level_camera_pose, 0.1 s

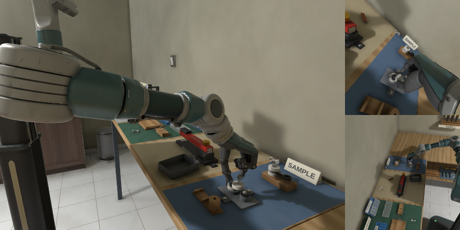R 170 299 522, 5 100 -3, 92 -3 40, 16, tips 15 25 124, 15 68 126, 6 44 74, -10 40 66, -21 39 60. Camera 358, 0 24 97, 100 1 0
R542575381505600497592497540016t500500500i500500500m500500500r500500500l500500500

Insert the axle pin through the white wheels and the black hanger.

R543573379502600499592499540016m500499500l501500499
